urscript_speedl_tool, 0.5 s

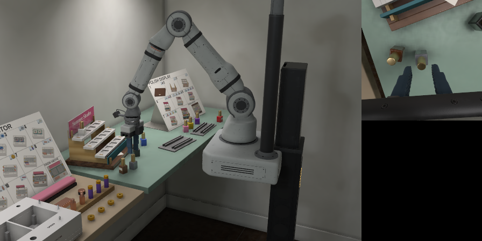R -202 714 1774, 0 100 0, 47 0 88, 34. Camera 807, 0 31 95, 100 -1 0

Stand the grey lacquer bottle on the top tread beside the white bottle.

speedl(in_tool([0.001, -0.001, 0.007, 0.00, 0.00, -0.20]), a=5)
rq_move(176)
